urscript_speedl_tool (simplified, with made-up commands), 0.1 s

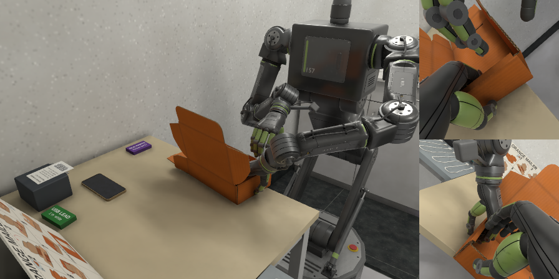R 175 502 893, -18 93 -30, -50 -36 -79, 52, tips 15 14 125, 21 81 126, 4 80 126, -12 81 122, -27 83 109. L 126 586 816, -1 100 -1, 64 0 -77, 6, tips 17 -45 120, 21 -66 124, 3 -65 123, -12 -65 120, -27 -70 109. Base. Camera 1402, -1 44 90, 100 2 0

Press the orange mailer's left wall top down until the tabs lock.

right: speedl(in_tool([0.073, 0.038, 0.052, -0.03, -0.04, 0.12]), a=5)
right: rq_move(117)
right: set_thumb([0.000, 0.000, 0.000])
right: set_index([0.000, 0.000, 0.000])
right: set_middle([0.000, 0.000, 0.000])
right: set_ring([0.000, 0.000, 0.000])
right: set_little([0.000, 0.000, 0.000])
left: speedl(in_tool([-0.005, 0.004, 0.004, 0.00, 0.00, 0.00]), a=5)
left: rq_move(255)
left: set_thumb([0.000, 0.000, 0.000])
left: set_index([0.000, 0.000, 0.000])
left: set_middle([0.000, 0.000, 0.000])
left: set_ring([0.000, 0.000, 0.000])
left: set_little([0.000, 0.000, 0.000])
set_base([0.000, 0.000, 0.00])
